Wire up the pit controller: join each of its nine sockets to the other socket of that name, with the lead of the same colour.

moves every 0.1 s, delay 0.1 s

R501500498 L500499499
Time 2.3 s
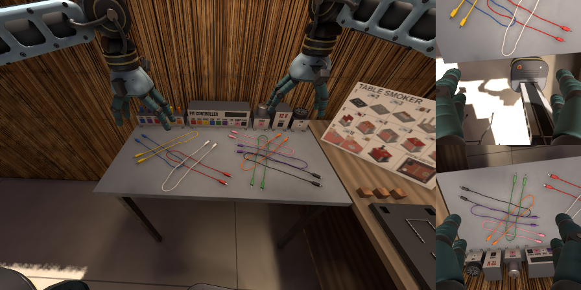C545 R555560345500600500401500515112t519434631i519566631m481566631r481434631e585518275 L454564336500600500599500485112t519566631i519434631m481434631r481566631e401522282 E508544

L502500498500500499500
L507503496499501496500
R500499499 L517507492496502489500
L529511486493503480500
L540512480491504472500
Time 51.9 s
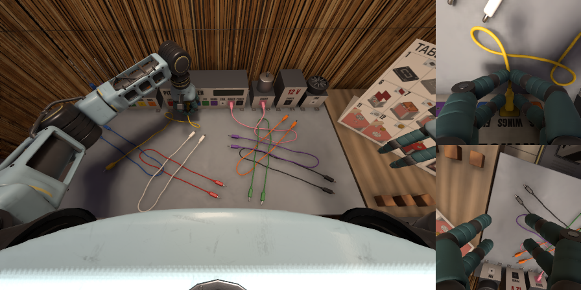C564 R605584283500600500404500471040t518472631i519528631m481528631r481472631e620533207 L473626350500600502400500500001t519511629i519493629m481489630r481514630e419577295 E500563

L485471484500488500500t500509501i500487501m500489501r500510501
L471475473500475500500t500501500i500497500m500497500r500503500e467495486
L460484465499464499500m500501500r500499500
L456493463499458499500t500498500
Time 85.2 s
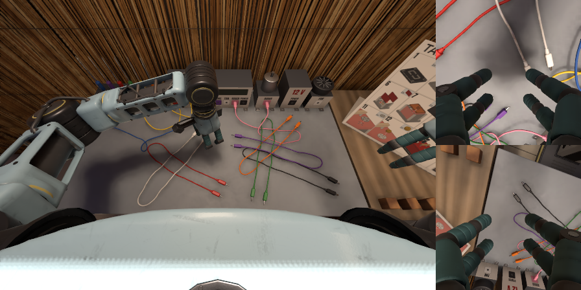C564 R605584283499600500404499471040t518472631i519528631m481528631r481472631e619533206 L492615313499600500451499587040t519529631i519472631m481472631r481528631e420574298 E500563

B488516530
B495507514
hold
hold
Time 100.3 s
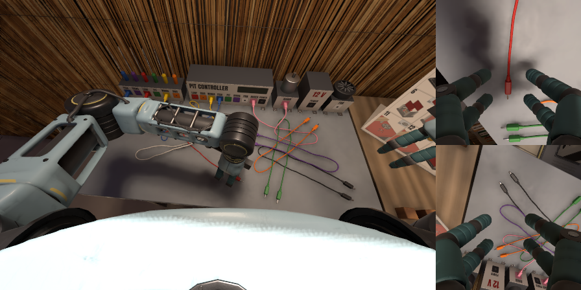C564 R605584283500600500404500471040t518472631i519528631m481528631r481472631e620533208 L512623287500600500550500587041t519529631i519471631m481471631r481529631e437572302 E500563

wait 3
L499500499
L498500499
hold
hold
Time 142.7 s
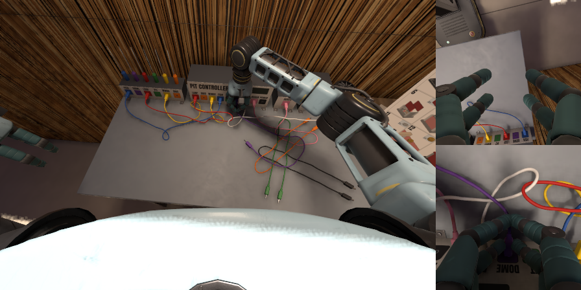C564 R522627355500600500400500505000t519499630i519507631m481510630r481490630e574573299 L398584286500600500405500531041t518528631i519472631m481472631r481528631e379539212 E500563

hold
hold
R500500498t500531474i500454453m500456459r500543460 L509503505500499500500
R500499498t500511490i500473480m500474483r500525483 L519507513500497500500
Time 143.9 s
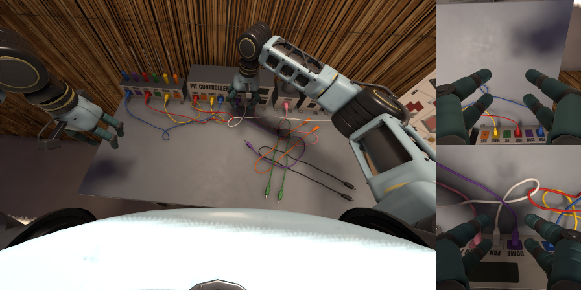C564 R527615349500600500400500504040t518471631i519527631m481529631r481470631e581570298 L431594301500600500401500512041t518528631i519472631m481472631r481528631e375549247 E500563

R547480461499495500500 L562514505501488500500e525525562
R548482461499495500500 L561514501500488500500e530522558
R549483461499494499500 L561515496500487500500e535521554
R548483461498494499500 L560516493501486499500e539520548
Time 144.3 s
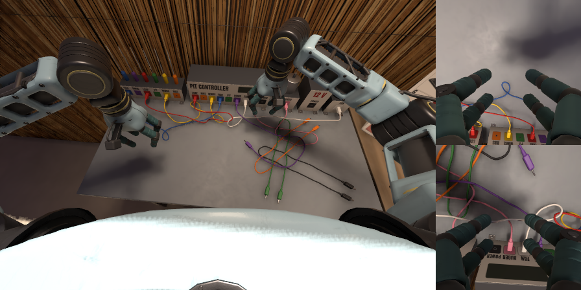C564 R543607336500600501400500498040t518472631i519528631m481528631r481471631e599569289 L453599303499600500400499497041t518528631i519472631m481472631r481528631e383559270 E500563

R548483460498494499500 L559517491501485499500
R548482461499494500500 L559518491501484499500e544514540
R548483461499493500500 L559518497500485499500e548507538
R547483461499493500500 L559518504500485499500e551505534
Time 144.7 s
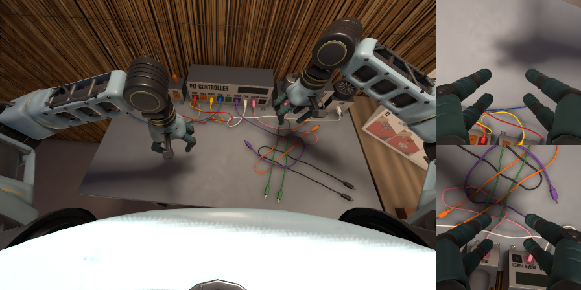C564 R560601322500600501400500490040t518472631i519528631m481528631r481471631e615564275 L474606300499600500402499478041t518528631i519472631m481472631r481528631e399566287 E500563

R547483461499493499500 L558517509500486499500
R547482461499493499500 L558517511501486499500
R547482460499493500500 L558517511501487499500
R546482460499494500500 L558517510501488499500
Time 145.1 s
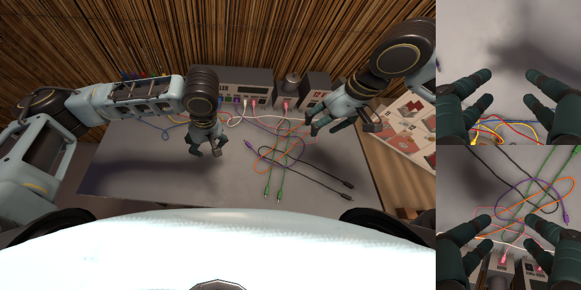C564 R577595308500600501402500482040t518472631i519528631m481528631r481471631e626555254 L496612303499600500408499461041t518528631i519472631m481472631r481528631e418568298 E500563

R546482461499495500500 L558516510501488499500
R546482461499495499500e495467431 L557516511501489499500
R546482462499495499500 L556516512501490499500
R543483464499496500500 L553516511501492498500
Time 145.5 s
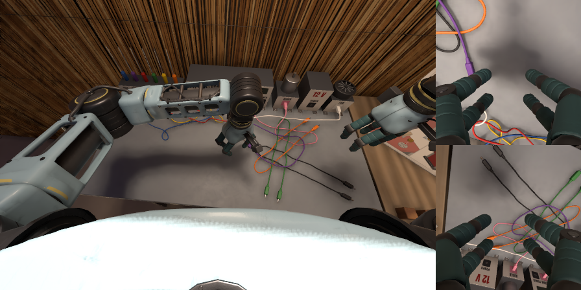C564 R594589294500600501403500475040t518472631i519528631m481528631r481471631e627540228 L518619307498600499414498448041t518528631i519472631m481472631r481528631e440571302 E500563

R536486470 L544514509501494498500
R526489477500498500500 L533510507501496498500
R514493486 L518506505
L506502503501499499500
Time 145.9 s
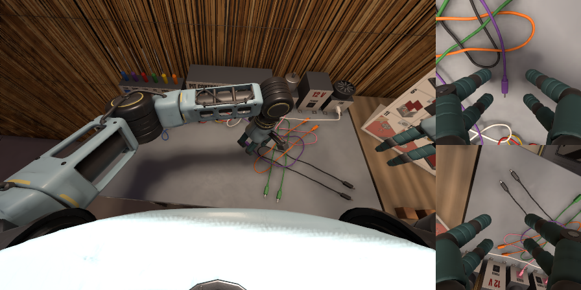C564 R606584284500600501404500472040t518472631i519528631m481528631r481471631e621535210 L534623310499600499419499442041t518528631i519472631m481472631r481528631e457572300 E500563

hold
hold
hold
hold
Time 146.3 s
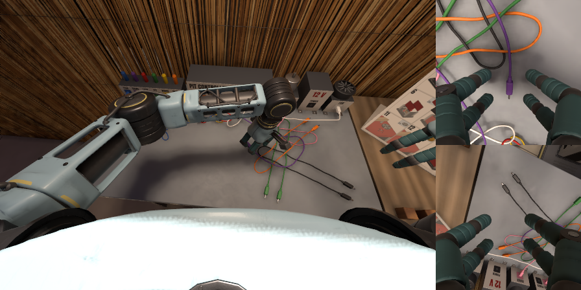C564 R607584283500600500404500471040t518472631i519528631m481528631r481471631e620534207 L535624310500600500419500442041t518528631i519472631m481472631r481528631e459572299 E500563

hold
L498500500
R498499499 L497500500
L497500500
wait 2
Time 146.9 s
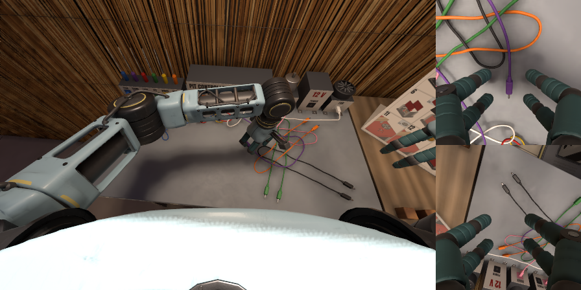C564 R607584283500600500404500471040t518472631i519528631m481528631r481471631e620534208 L534624311500600500419500442041t518528631i519472631m481472631r481528631e458572299 E500563

hold
L498508498498501499500t500495500i500505500m500505500r500495500
L497516498497502497500
R498500499 L497520499495502496500i500505500m500505500r500495500
L498518499495501496500t500496500i500505500m500505500r500495500
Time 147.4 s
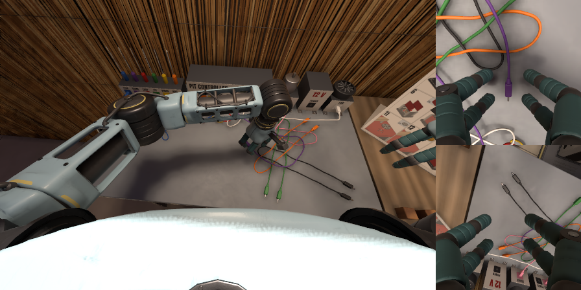C564 R607584283500600500404500471040t518472631i519528631m481528631r481471631e620534208 L534627310501600498418500442034t518525631i519475631m481475631r481525631e457573299 E500563

L499513499495500496500t500496500i500505500m500505500r500495500
L499508499496500497500t500496500i500505500m500505500r500495500
L499504499497500497500t500496500i500505500m500505500r500495500
Lt500496500i500505500m500505500r500495500
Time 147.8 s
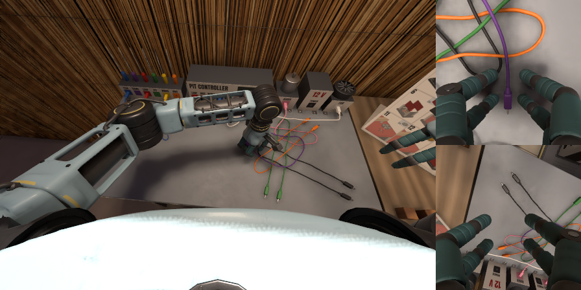C564 R606584283500600500404500471040t518472631i519528631m481528631r481471631e620534208 L534632310505600492418500443024t518520631i519480631m481480631r481520631e456577298 E500563

Lt500496500i500505500m500505500r500495500
Lt500496500i500505500m500505500r500495500
Lt500496500i500505500m500505500r500495500
Lt500496500i500505500m500505500r500495500
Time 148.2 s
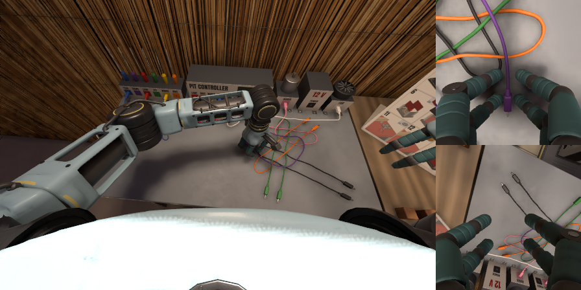C564 R606584283500600500404500471040t518472631i519528631m481528631r481471631e620534208 L534633310507599490418500443013t518515631i519486631m481486631r481514631e455577298 E500563

Lt500496500i500505500m500500499r500500499
Lt500496500i500505500m500500499r500500499
Lt500496500i500505500
Lt500496500i500505500
